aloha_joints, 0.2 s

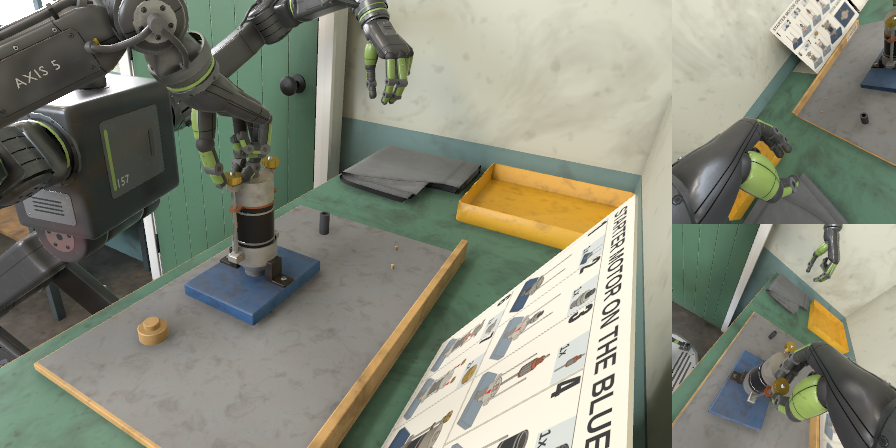R joints 128 60 -95 98 129 -81 -24, 410 -217 204, 0 -1 -100, 36 93 -1, 19, tips 15 32 124, 24 65 125, 7 67 125, -10 40 66, -21 39 59. L joints -41 138 62 77 129 -69 -10, 529 210 239, 0 0 -100, -76 65 0, 33, tips 15 -23 125, 24 -70 125, 6 -71 125, -10 -40 66, -22 -39 59. Torso joints 255. Base. Camera 678 -728 427, -21 87 -46, 96 26 5
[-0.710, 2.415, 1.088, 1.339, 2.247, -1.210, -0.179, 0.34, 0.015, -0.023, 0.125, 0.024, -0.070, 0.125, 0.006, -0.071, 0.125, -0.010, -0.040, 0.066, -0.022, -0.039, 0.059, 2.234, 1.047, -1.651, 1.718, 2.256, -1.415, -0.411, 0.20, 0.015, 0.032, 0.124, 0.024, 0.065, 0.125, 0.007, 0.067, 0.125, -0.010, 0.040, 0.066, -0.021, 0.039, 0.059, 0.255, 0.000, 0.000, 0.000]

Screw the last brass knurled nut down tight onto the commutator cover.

[-0.712, 2.417, 1.088, 1.335, 2.247, -1.210, -0.180, 0.34, 0.015, -0.023, 0.125, 0.024, -0.070, 0.125, 0.006, -0.071, 0.126, -0.010, -0.041, 0.065, -0.021, -0.039, 0.059, 2.361, 1.089, -1.724, 1.890, 2.008, -1.325, 0.145, 0.02, 0.017, 0.045, 0.119, 0.023, 0.056, 0.123, 0.006, 0.059, 0.122, -0.010, 0.040, 0.063, -0.020, 0.039, 0.057, 0.255, 0.000, 0.000, 0.000]
